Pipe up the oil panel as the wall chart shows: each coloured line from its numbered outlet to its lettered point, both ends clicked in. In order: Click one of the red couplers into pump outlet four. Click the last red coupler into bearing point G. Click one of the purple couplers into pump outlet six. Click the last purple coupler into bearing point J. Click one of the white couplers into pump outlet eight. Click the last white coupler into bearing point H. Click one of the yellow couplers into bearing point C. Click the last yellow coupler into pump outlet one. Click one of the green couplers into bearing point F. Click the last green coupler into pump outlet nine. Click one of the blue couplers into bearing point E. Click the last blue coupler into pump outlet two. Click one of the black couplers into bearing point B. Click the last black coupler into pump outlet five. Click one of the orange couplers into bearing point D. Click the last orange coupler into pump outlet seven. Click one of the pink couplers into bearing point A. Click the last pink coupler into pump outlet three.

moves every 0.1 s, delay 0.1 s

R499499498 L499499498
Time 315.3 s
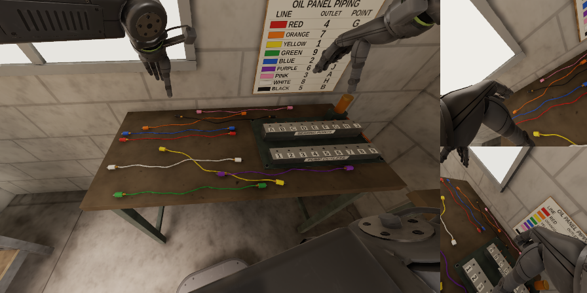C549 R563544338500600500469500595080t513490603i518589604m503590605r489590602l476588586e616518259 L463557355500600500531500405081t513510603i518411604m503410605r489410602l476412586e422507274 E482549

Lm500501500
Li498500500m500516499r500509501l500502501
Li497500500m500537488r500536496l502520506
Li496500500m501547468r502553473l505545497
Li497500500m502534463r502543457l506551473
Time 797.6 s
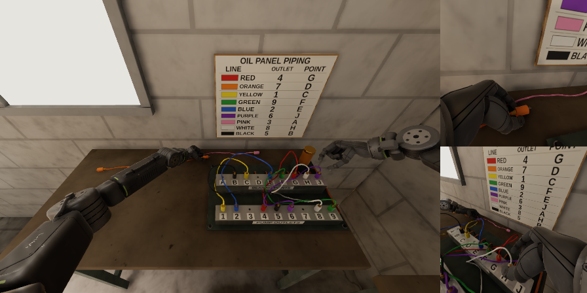C542 R587600340444581483475503597017t513518604i513560605m505537562r492534555l482533550e627557251 L479642387569572510514500401007t514475604i513446605m505464562r492467555l482467550e417595294 E500542

Li499497501
Lt498504501i499496501
Lt498505501
Lt498497500i500503500
Lt498496500
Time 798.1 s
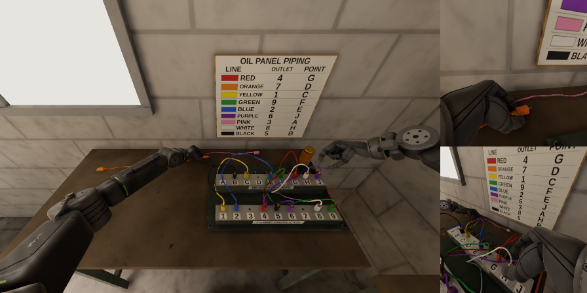C542 R587600340444581483475503597017t513518604i513560605m505537562r492534555l482533550e627557252 L479642387569572510514500401008t514475604i513446605m505464563r492466556l482467551e418595295 E500542

Lt498495500i500504500
Lt498494500i500505500
Lt499497499i500502499r500500499l500500499
Lt499492497i501507497m500500498r500500498
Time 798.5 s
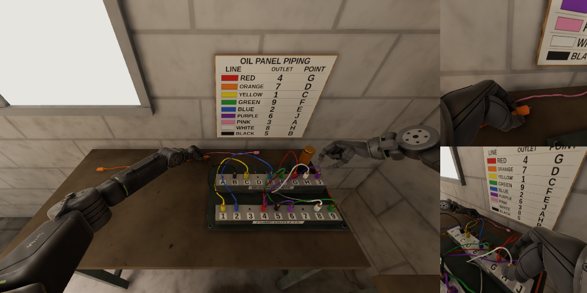C542 R587600340444581483475503597017t513518604i513560605m505537562r492534555l482533550e627557252 L479642387569572510514500401006t514474605i513448606m505464563r492466556l482467551e418595295 E500542

Lt499488496i501511496m500500497r500500497l501500498
Lt499488496l501500498
Lm500500497r500500497
Ll501500498
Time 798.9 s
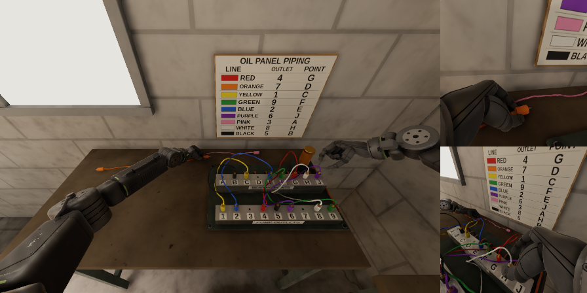C542 R587600340444581483475503597017t513518604i513560605m505537562r492534555l482533550e627557251 L479642387569572510514501401004t514472604i513449605m505463559r492466552l482467548e418595295 E500542

Lm500500497r500500498
hold
Li502511496m500500497r500500498l500500498
hold
L499500498499501501500
L501490497499506506500t499490497i501510497m500500498r500499498l500500498
L504479495500511511500t499491497i501509497
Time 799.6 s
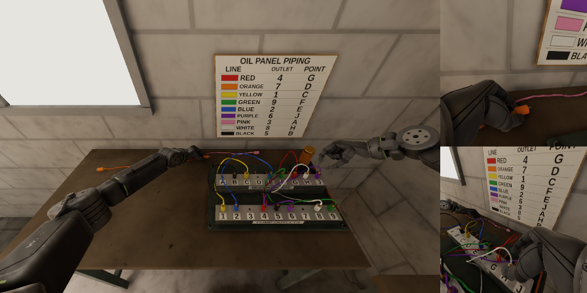C542 R587600340444581483475503597017t513518604i513560605m505537562r492534555l482533550e627557251 L479642387568572509513500401004t514472604i513449605m505463555r492467550l482467545e418594295 E500542

L506469494501515515500t499493498i501507498m500499498l500499499
L506467493502517517500t500492498i501508498r499499499
L506469494504518517500t501491497i502509497
L507471495506518516500r500499499l500499499
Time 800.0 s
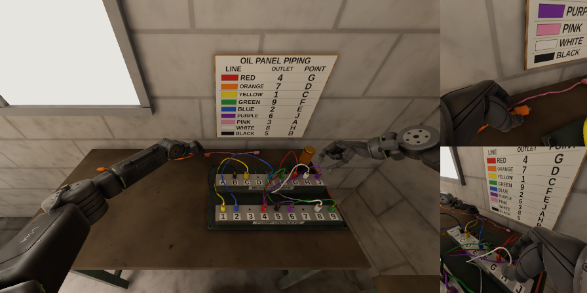C543 R587600340444581483475503597017t513518604i513560605m505537562r492534555l482533550e627557251 L481634385556583500496502400005t513472604i513448605m506462553r492465548l482466544e416587298 E500542

L508474495508518515500t501493498i501507498r500499499
L508476496509518515500t501496499i500504499m500500501r500499500l500499500
L508478496510518514500i500503499m500501502r500500502l500500502
L508479496511518513500m500501503
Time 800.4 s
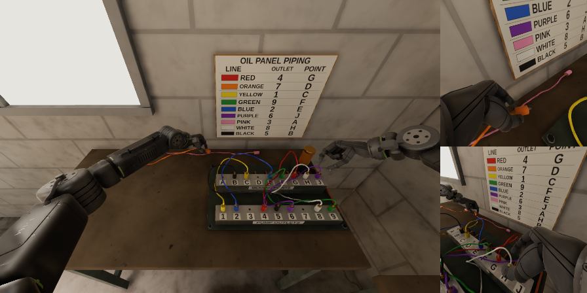C543 R587600340444581483475503597017t513518604i513560605m505537562r492534555l482533550e627557251 L483626384542591498478508403005t513473604i513448605m506462553r492464547l482465543e416583300 E500542

L508482496513518511500r500501502l501501502
L509483496514517510500m500500502r500501502
L511483496515517510500
L513483495515517510500
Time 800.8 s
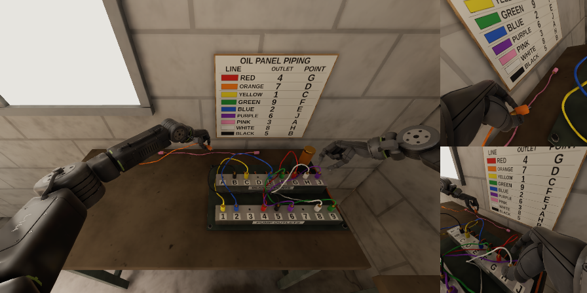C543 R587600340444581483475503597017t513518604i513560605m505537562r492534555l482533550e627557251 L486620383527596505454518413005t514473604i513448605m506463556r492465550l482466545e417579302 E500542

L516482494515517509500e502490504
L518482493516517509500
L521481492516516508500
L524481491517516508500
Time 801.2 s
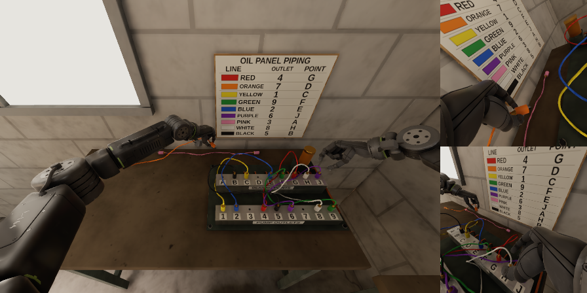C543 R587600340444581483475503597017t513518604i513560605m505537562r492534555l482533550e627557251 L491614382519597518436526428005t514473604i513448605m506463556r492466551l482466546e417576303 E500542

L527480490517515507500
L530480489518515507500
L532479488518515507500
L535479486519515507500
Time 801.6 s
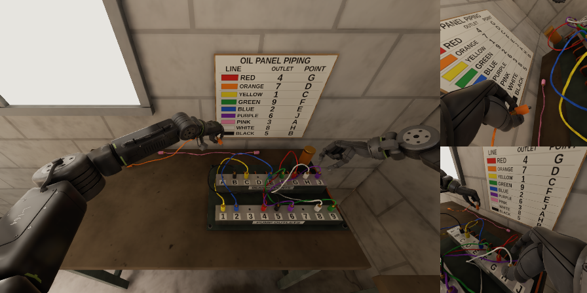C543 R587600340444581483475503597017t513518604i513560605m505537562r492534555l482533550e627557251 L499608380515593532424532444005t514473604i513448605m506463556r492466551l482466546e418574304 E500542

L537479483519514507500
L539480480520514507500
L540483473520512509500
L542486467519511511500
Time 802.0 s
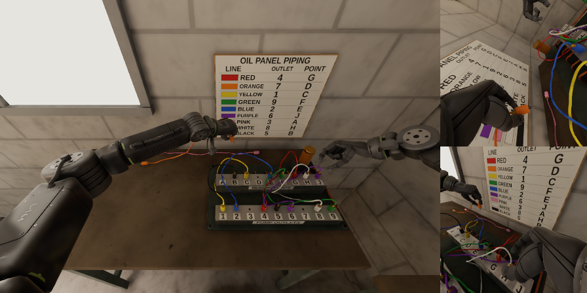C543 R587600340444581483475503597017t513518604i513560605m505537562r492534555l482533550e627557251 L513600375514584552412535468005t514473604i513448605m506463556r492466551l482466546e424573306 E500542

L541492457517507514500
L540498451515504517500e528501507
L536508446513501519500
L531517445511499520500i500505499
